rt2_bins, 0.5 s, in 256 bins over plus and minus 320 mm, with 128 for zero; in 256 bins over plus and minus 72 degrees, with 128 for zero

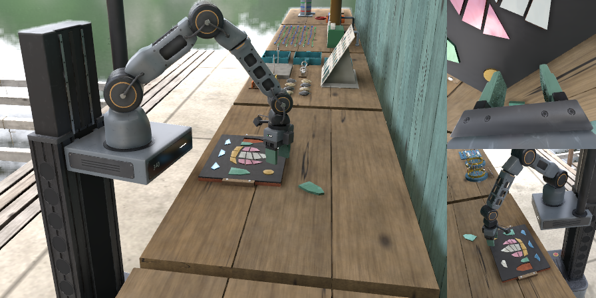R 467 236 871, -1 0 -100, 31 95 0, 58. Base. Camera 884 -1187 1506, -36 85 -38, 92 39 -2

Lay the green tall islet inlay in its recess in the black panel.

0 168 101 127 128 128 106 98 128 128 128
